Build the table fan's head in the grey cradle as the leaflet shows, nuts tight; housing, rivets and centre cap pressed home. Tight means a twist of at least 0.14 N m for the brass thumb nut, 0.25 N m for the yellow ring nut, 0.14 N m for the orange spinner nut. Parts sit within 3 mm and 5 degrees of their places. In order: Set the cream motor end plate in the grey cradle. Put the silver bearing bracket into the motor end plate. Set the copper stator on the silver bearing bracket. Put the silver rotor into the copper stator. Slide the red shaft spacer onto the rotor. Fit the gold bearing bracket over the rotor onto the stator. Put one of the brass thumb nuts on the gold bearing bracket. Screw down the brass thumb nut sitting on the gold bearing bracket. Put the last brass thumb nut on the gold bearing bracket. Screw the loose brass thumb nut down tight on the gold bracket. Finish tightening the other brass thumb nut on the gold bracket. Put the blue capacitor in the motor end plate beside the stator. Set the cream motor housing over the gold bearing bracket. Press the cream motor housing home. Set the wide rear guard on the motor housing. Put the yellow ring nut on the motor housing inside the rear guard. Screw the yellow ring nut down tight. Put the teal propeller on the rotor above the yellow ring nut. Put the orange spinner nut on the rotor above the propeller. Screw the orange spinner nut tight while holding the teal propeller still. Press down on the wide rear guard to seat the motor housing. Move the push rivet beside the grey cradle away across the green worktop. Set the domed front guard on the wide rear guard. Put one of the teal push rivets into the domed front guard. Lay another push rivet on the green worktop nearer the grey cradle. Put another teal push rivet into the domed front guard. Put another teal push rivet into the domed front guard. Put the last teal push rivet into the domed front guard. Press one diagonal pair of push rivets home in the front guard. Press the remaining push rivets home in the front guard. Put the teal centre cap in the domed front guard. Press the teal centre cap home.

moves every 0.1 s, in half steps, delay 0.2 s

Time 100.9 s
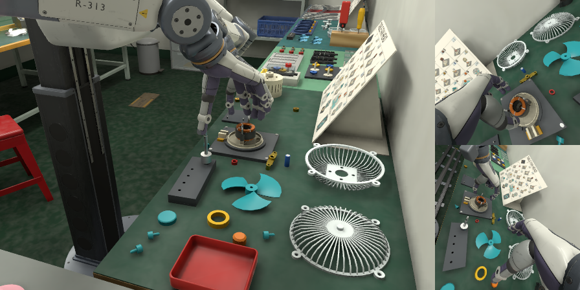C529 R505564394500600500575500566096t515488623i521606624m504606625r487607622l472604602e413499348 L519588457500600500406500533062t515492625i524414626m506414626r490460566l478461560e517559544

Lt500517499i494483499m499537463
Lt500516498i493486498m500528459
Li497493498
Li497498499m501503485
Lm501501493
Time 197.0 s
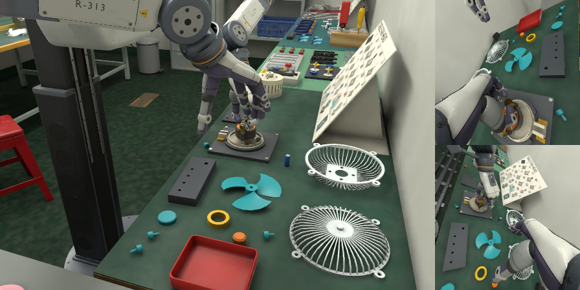C529 R505564394500600500575500566096t515488623i521606624m504606625r487607622l472604602e413499348 L517595450503600502458500591009t519470607i518437608m507456574r490459565l479461559e535521545

Lt498496499
Lt497496499i502505498
Lt496496499i503505498
Lt496495498i504505498
Lt496494498i504506498
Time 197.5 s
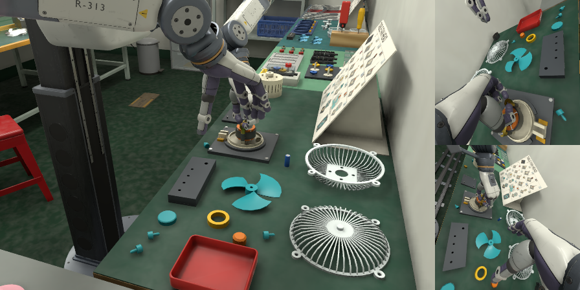C529 R505564394500600500575500566096t515488623i521606624m504606625r487607622l472604602e413499348 L517595450503600502458500591004t517468607i519440608m507456574r490459565l479461559e535521545

Lt496494498i503506498
Lt497494498i502506498
Lt498494498
Lt496500500i503499500
Lt495502500i504495500
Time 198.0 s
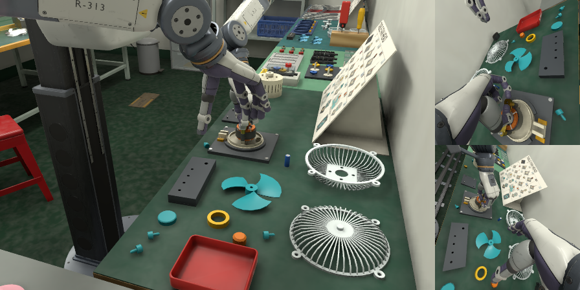C529 R504564394500600500575500566096t515488623i521606624m504606625r487607622l472604602e413499348 L517595450503600502458499591001t511466607i526445608m507456574r490459565l479461559e535521545

Lt496503500
Lt501504500i499494500
Lt507504499i493495500
Lt511503500i489496500
Lt511502500
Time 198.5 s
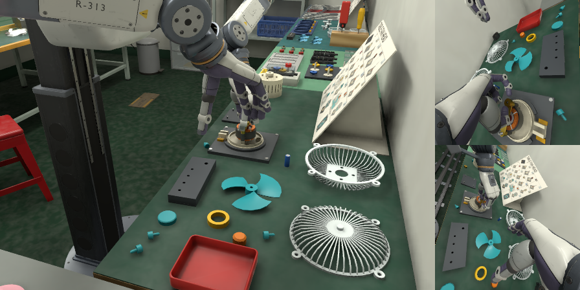C529 R505564394500600500575500566096t515488623i521606624m504606625r487607622l472604602e413499348 L517595450503600502458499591006t508469607i528439608m507456574r490459565l479461559e535521545

Lt506499500i495502500
Lt503496499i499505499
Lt500494499i500508499
Lt499495499i501507499
hold
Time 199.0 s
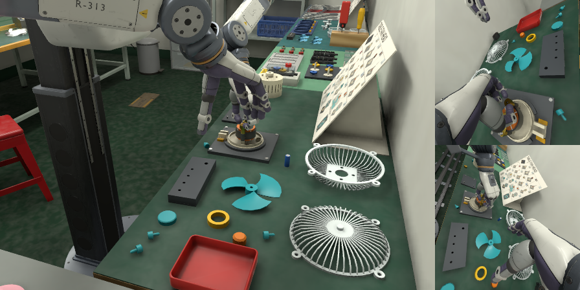C529 R505564394500600500575500566096t515488623i521606624m504606625r487607622l472604602e413499348 L517595450503600502458500591006t519469606i518439607m507456574r490459565l479461559e535521545

Lt498496498
Lt496495498i502505498
Lt495495499i503505498
Lt495494499i504505498
Lt496494499i504506498
Lt496494498i503506498
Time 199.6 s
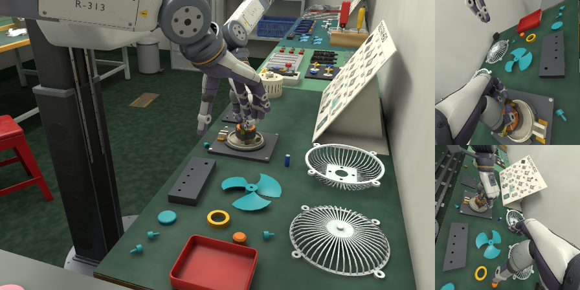C529 R505564394500600500575500566096t515488623i521606624m504606625r487607622l472604602e413499348 L517595450503600502458500591004t516468607i520441608m507456574r490459565l479461559e535521545

Lt498494498i502506498
Lt497499499i503501499
Lt496502500i504497500
Lt495503500i503495500
Lt499503500i501495500
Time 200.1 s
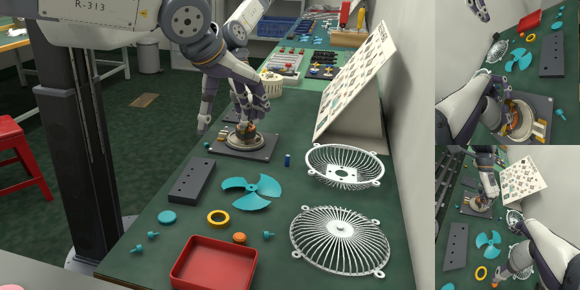C529 R504564394500600500575500566096t515488623i521606624m504606625r487607622l472604602e413499348 L517595450503600502458499591000t510465607i526445608m507456574r490459565l479461559e535521545

Lt505503500i495495500
Lt511503500i491495500
Lt512503500i490497501
Lt508501500i493500500
Lt503498499i497504499
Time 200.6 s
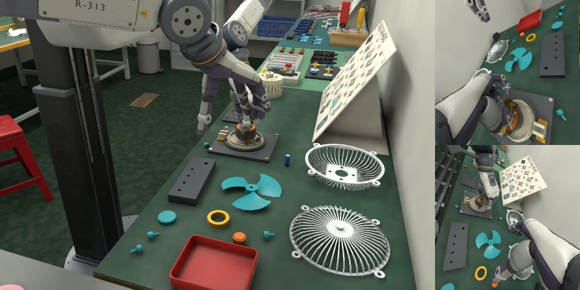C529 R505564394500600500575500566096t515488623i521606624m504606625r487607622l472604602e413499348 L517595450503600502458500591008t511470607i524437608m507456574r490459565l479461559e535521545

Lt500495499i500507499
Lt500494499i501507499
Lt499495499i501505499
Lt498496499
Lt497496498i502505498
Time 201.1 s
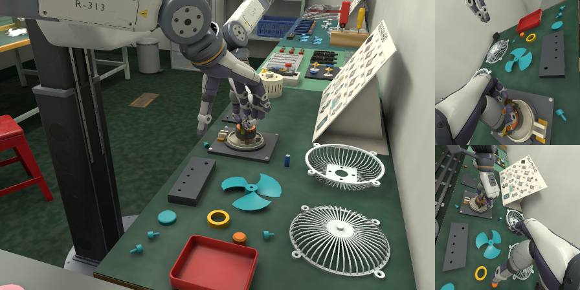C529 R505564394500600500575500566096t515488623i521606624m504606625r487607622l472604602e413499348 L517595450503600502458500591005t519468607i518440608m507456574r490459565l479461559e535521545

Lt496496498i503505498
Lt496495498i504505498
Lt496494499i504506498
Lt496494499i503506498
Lt497493498
Lt498494498i500505498
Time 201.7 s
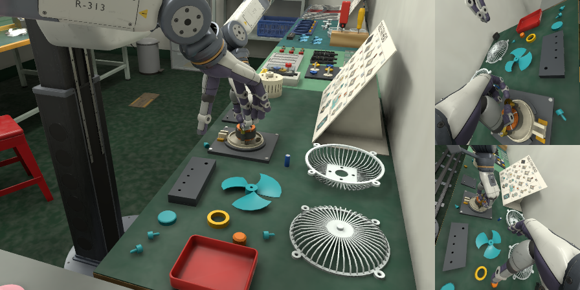C529 R504564394500600500575500566096t515488623i521606624m504606625r487607622l472604602e413499348 L517595450503600502458500591003t514467607i523442608m507456574r490459565l479461559e535521545

Lt496500500i503499500
Lt495502500i504496500
Lt497503500i503495500
Lt502504500i498494500
Lt509504500i493495500
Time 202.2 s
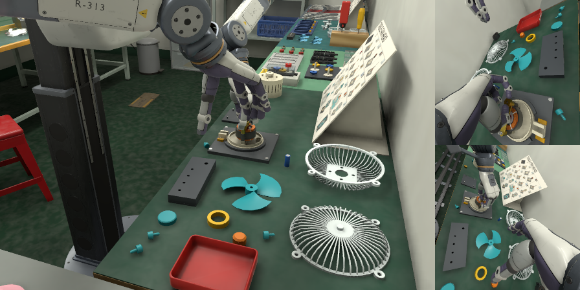C529 R504564394500600500575500566096t515488623i521606624m504606625r487607622l472604602e413499348 L517595450503600502458500591001t508466607i528443608m507456574r490459565l479461559e535521545

Lt512504500i489496500
Lt510502499
Lt506499499i496502499
Lt502496499i500506499
Lt500494499i501508499
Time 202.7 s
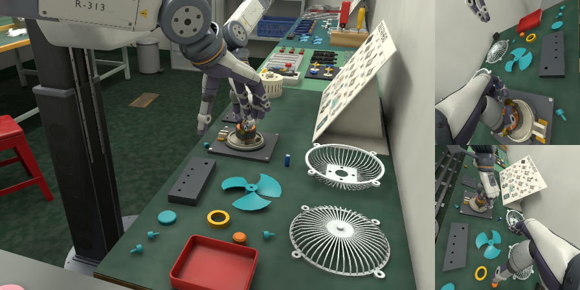C529 R505564394500600500575500566096t515488623i521606624m504606625r487607622l472604602e413499348 L517595450503600502458500591010t518471607i519436608m507456574r490459565l479461559e535521545

Lt499495499
Lt498496499
Lt497496499i501504498
Lt496495499i503505498
Lt495495498
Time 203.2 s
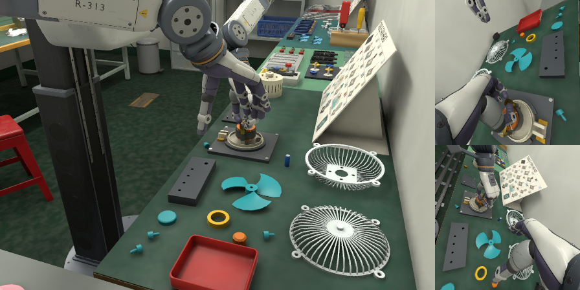C529 R504564394500600500575500566096t515488623i521606624m504606625r487607622l472604602e413499348 L517595450503600502458500591005t519468607i518440608m507456574r490459565l479461559e535521545

Lt495495498i504505498
Lt495494498i503506498
Li503506498
Lt498493498
Lt497499500i503500501
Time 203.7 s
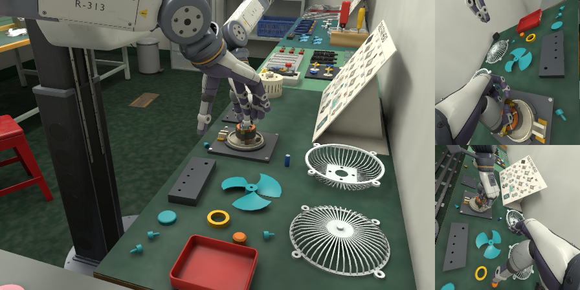C529 R504564394500600500575500566096t515488623i521606624m504606625r487607622l472604602e413499348 L517595450503600502458500591002t511467607i524443607m507456574r490459565l479461559e535521545

Lt496502500i504496501
Lt496503500i503495501
Lt500504500i500494500
Lt506504500i494495500
Lt511503500i490496500
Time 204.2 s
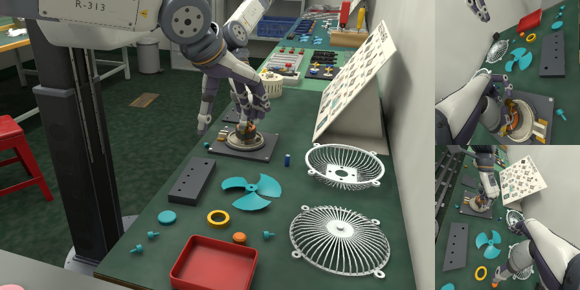C529 R505564394500600500575500566096t515488623i521606624m504606625r487607622l472604602e413499348 L517595450503600502458500591004t506467607i529441608m507456574r490459565l479461559e535521545

Lt511502500i490497500
Lt507500499i494501499
Lt503497499i498505499
Lt501494499i501508499
Lt499494499i501507499
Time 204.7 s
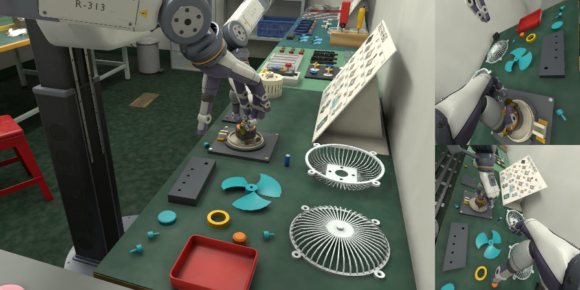C529 R505564394500600500575500566096t515488623i521606624m504606625r487607622l472604602e413499348 L517595450503600502458500591009t519471606i518437608m507456574r490459565l479461559e535521545

hold
Lt498496499
Lt497496499i502505498
Lt496495498i504505497
Lt495495498i504506498
Lt495494498i504506498
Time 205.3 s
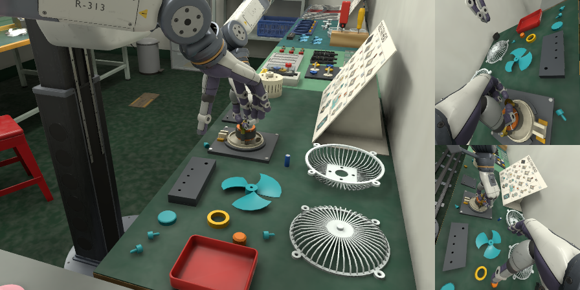C529 R505564394500600500575500566096t515488623i521606624m504606625r487607622l472604602e413499348 L517595450503600502458500591004t517468607i519440608m507456574r490459565l479461559e535521545

Lt496494498
Lt497493498i502505498
Lt497498499i503501500
Lt496501499i504498500
Lt495503500i503495501
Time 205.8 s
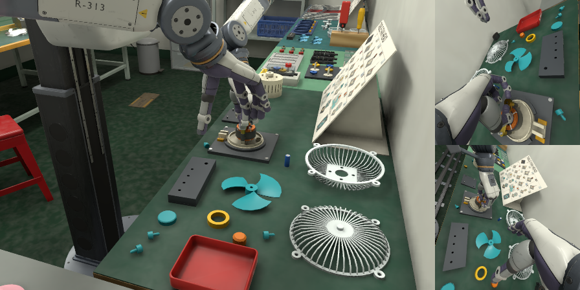C529 R504564394500600500575500566096t515488623i521606624m504606625r487607622l472604602e413499348 L517595450503600502458499591000t510466607i526444607m507456574r490459565l479461559e535521545

Lt498503500i502495500
Lt504504500i497495500
Lt510503500i492495500
Lt512503500i489496500
Lt509501500i492499500
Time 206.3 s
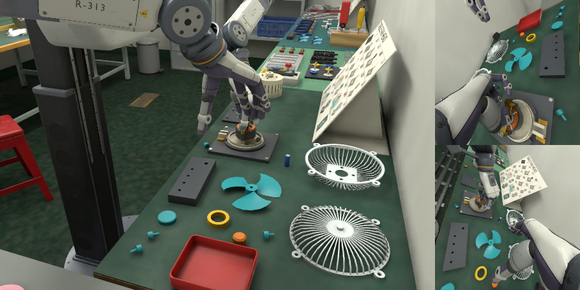C529 R505564394500600500575500566096t515488623i521606624m504606625r487607622l472604602e413499348 L517595450503600502458499591006t509469607i527438608m507456574r490459565l479461559e535521545

Lt504498499i496503499
Lt501495499i500507499
Lt500494499i501508499
Lt499496499
Lt498496499
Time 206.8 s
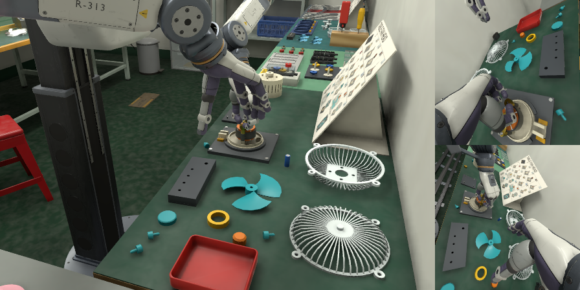C529 R505564394500600500575500566096t515488623i521606624m504606625r487607622l472604602e413499348 L517595450503600502458500591005t519468606i518440607m507456574r490459565l479461559e535521545

Lt497496499i502505498
Lt496495499i503505498
Lt496495498i504505498
Lt496494498i504505498
Lt496494498i503506498
L500502500t496494498i502506498
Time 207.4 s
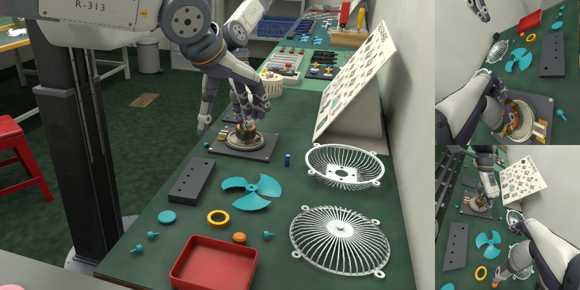C529 R505564394500600500575500566096t515488623i521606624m504606625r487607622l472604602e413499348 L517595450503600502458500591004t515468607i521441608m507456574r490459565l479461559e535521545

Lt498494498
Lt497500500i503499500
Lt496502500i504496500
Lt496503500i503495500
Lt501504500i499494500
